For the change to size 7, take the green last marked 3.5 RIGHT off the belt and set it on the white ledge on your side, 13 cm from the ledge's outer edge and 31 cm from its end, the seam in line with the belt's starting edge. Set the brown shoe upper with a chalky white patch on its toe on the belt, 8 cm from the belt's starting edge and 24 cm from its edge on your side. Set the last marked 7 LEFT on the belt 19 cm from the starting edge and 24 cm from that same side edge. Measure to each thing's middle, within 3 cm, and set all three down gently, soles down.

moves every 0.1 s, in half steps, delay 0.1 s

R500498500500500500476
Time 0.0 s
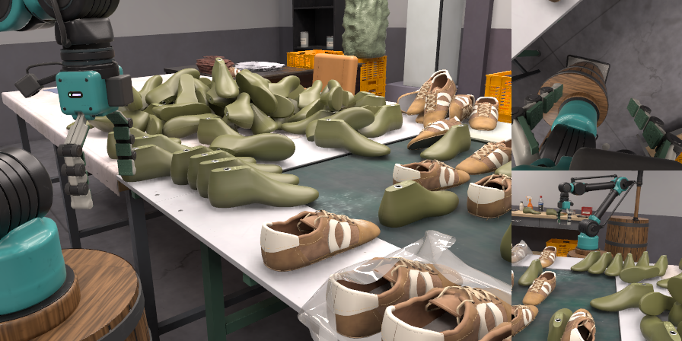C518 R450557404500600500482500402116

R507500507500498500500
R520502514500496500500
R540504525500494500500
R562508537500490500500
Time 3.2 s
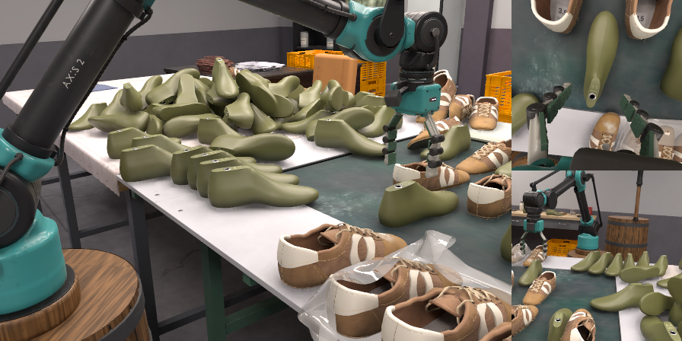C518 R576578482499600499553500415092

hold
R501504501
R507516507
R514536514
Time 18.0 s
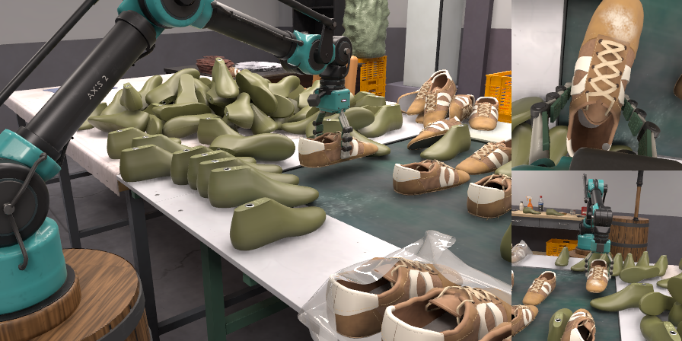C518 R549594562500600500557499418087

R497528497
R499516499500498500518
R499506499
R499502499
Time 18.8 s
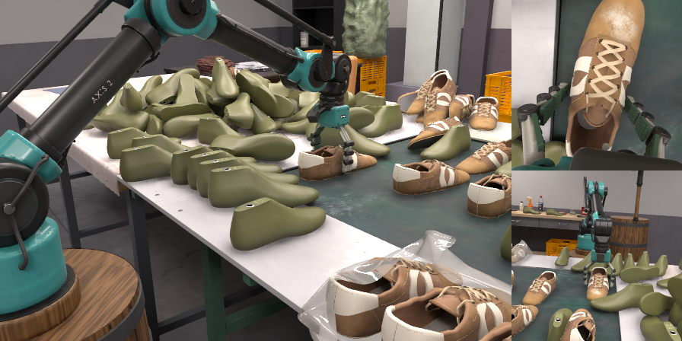C518 R548602563500600500557500418105

hold
hold
hold
R497494497
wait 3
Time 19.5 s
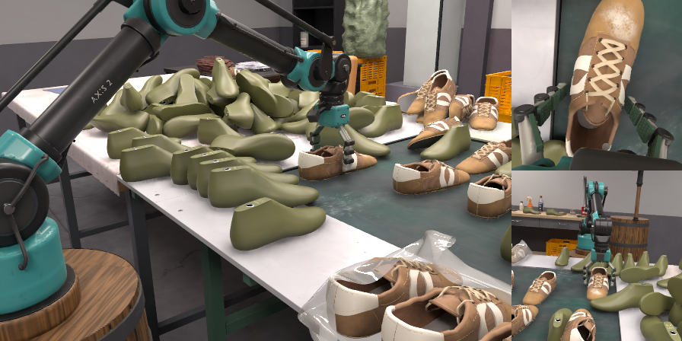C518 R548601562500600500558500418105

R499482499
R499462499
R499438499
R499420501500502500489
R499408504501506501500
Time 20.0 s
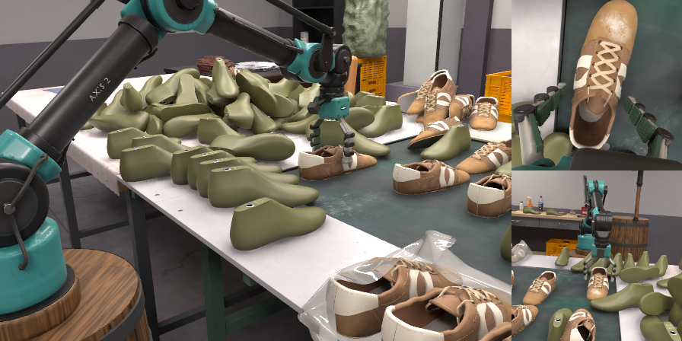C518 R548594562500600500558500418105

R499408510503510500500
R502428524507520498500
R502454538510530498500
R504476542511534500500
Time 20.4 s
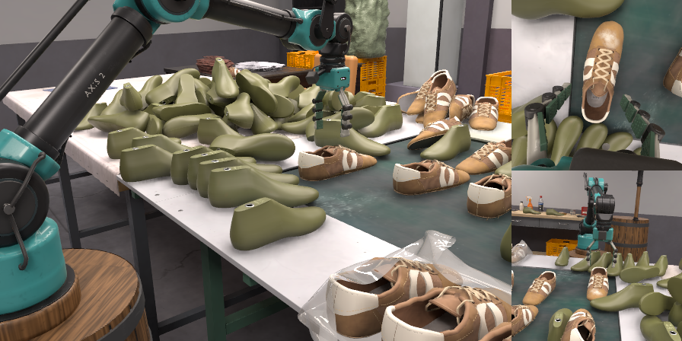C518 R549577565500600502550502414094

R504490542511534500500
R504496542511536500500
R504496545511536500500
R505496544513536501500
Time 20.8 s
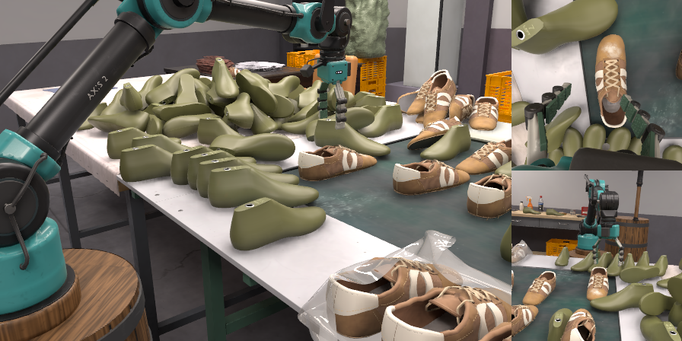C518 R550574575501600509526509404094

R504496542514534500500
R504498542513534498500
R502496544511536500500
R504496545511536500500
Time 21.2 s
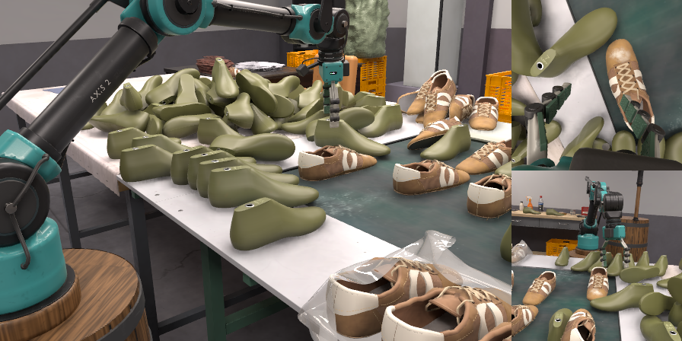C518 R551574585505598517500517402094

R504496542511534500500
R504496542511534500500
R504496542511536500500
R504498542511536500500
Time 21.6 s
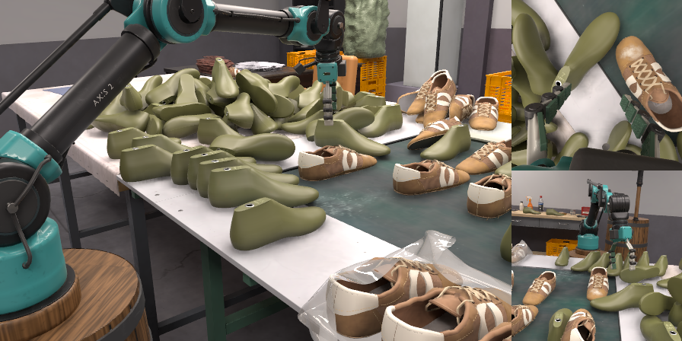C518 R552574595510597523473525407094

R504498542513534498500
R504496540510532498500
R504496534508528500500
R502496524508522500500
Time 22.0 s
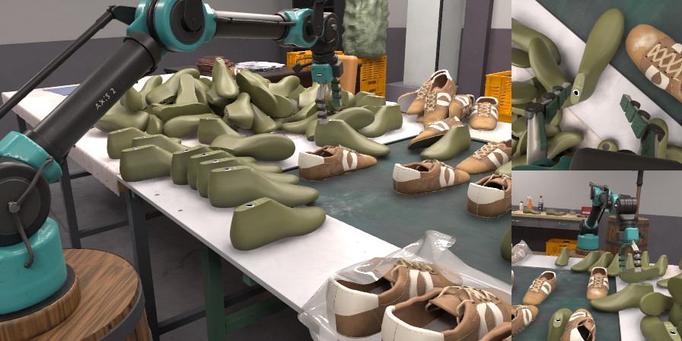C518 R554574604516595527450531419094

R502496516507514498500
R499496507
hold
R499496499500500500500
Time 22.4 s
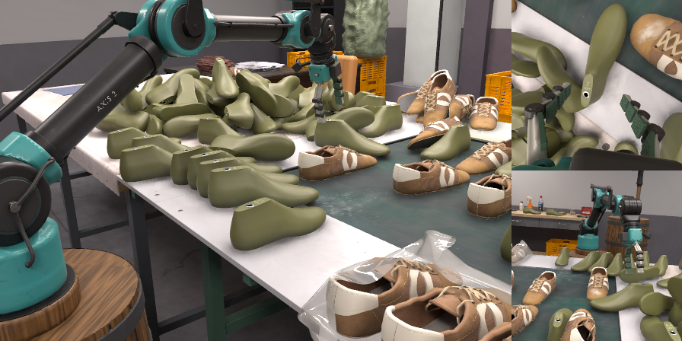C518 R554574608520594529441535427094

hold
hold
R507508496
R518522495
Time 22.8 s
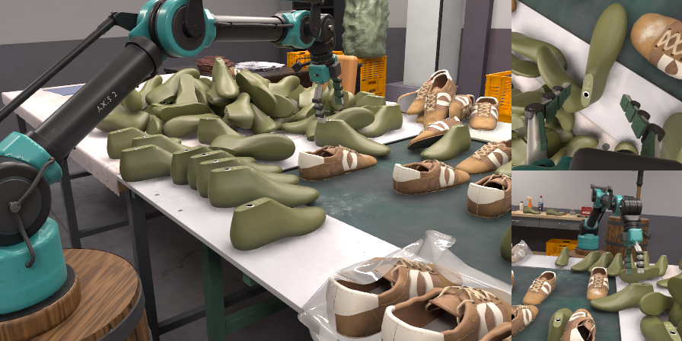C518 R554574608520594529441535427094

R530542498500502500500
R534558502
R531564508
R523560511499500499500
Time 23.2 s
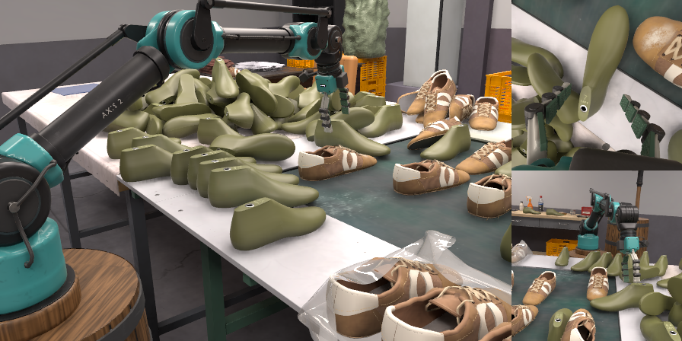C518 R560584608520594528441534427094

R513548510
R507534507
R503516503
hold
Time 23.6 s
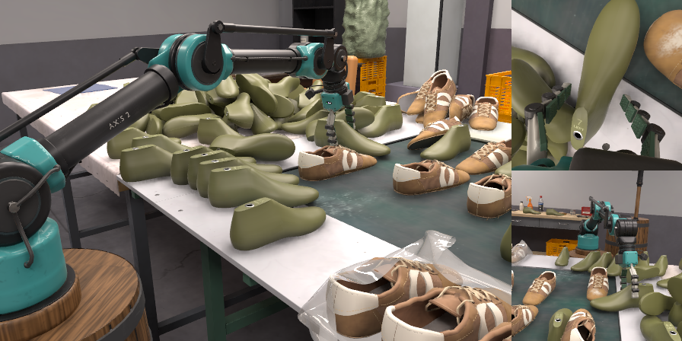C518 R564595611520594528441534427094

hold
R497494500500500500460
R497496500500500500460
R499496499500500500460
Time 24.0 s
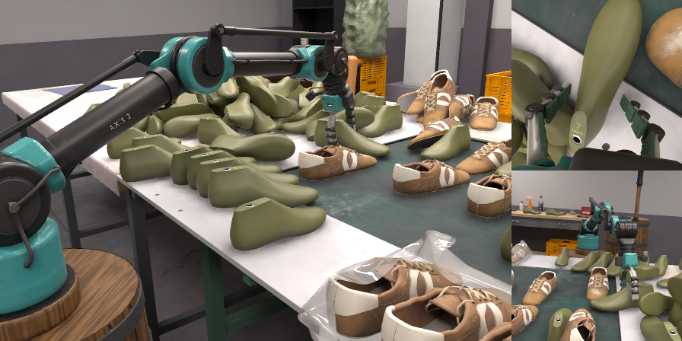C518 R564596611520594528441534427094

hold
R499496499500500500460
R499496499501500499460
R499496499500500500460
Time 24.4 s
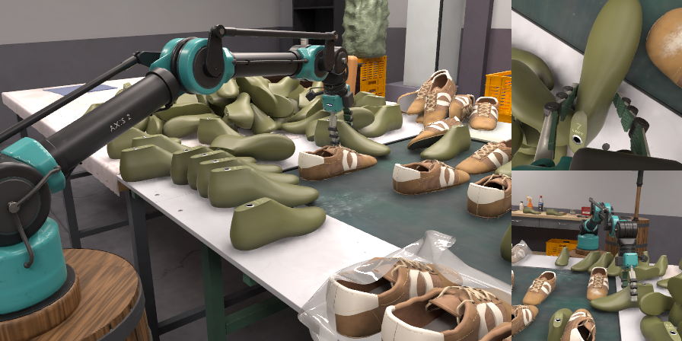C518 R564596611520594528441534427066

R499496499500500500490
R497494497500500500490
R496484496500500500490
R494470494
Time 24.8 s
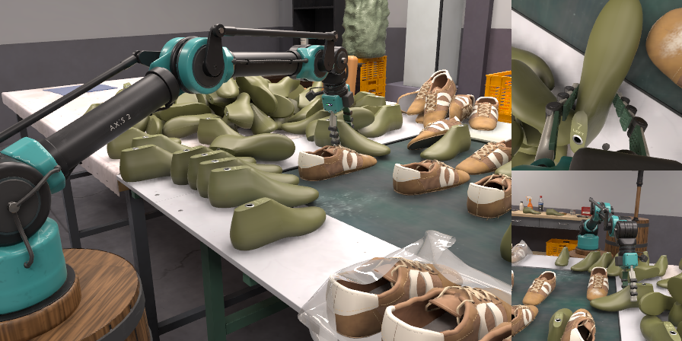C518 R564596611520594528441534427065

R493452490
R490436487
R490442487501500499500
R493458490
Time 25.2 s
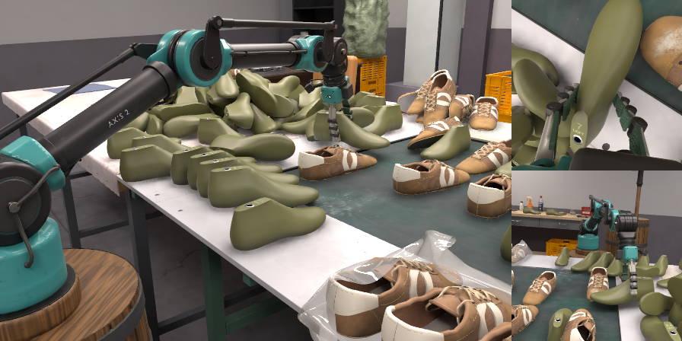C518 R563588609520594528441534427065

R496476496
R497486497
hold
hold
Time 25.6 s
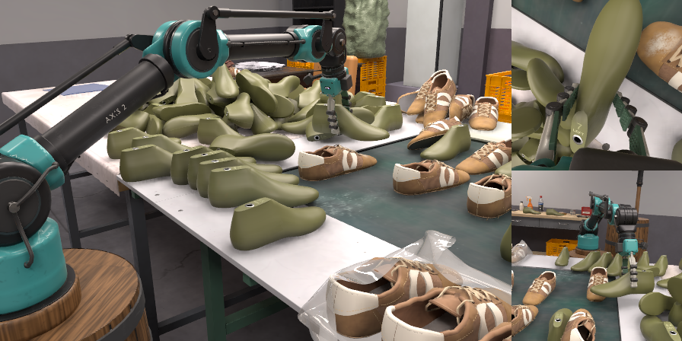C518 R562584609520594528441534427065

R501480490500496500500
R504468479500490500500
R508460460499480499500
R507460446499472499500
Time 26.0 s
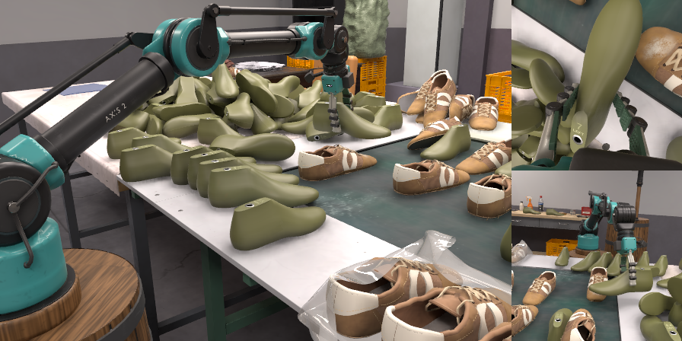C518 R563581606519594528443534425065

R504464435500468500500
R503470431500464500500
R500478428499462499500
R500482428499464499500
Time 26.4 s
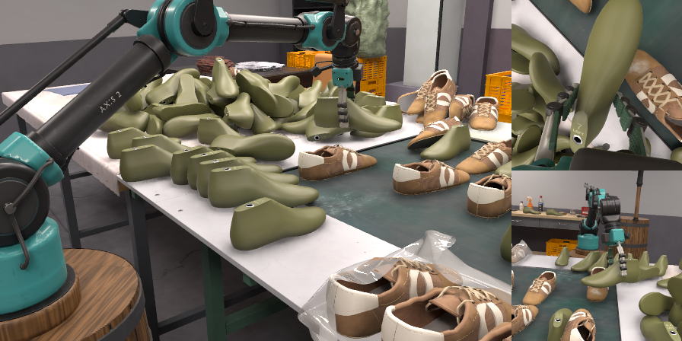C518 R565575594512594532463534413065

R498486426499464499500
R498488426497462500500
R497490428497462500500
R497492428499464499500
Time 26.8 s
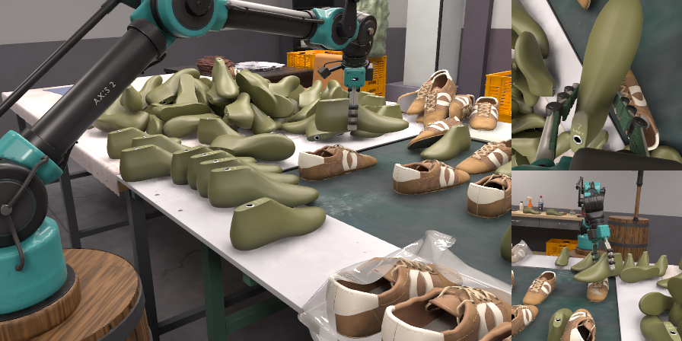C518 R565574578503594533490533406065

R496494427499464499500
R496494427499462499500
R497494428499462499500
R497494428497464500500
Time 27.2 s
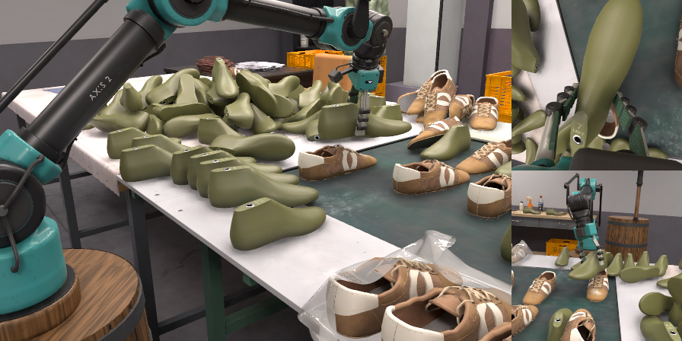C518 R564574563494594532517533407065

R497494428497464500500
R497500428499464499500
R496522435499466499500
R497546445497472500500
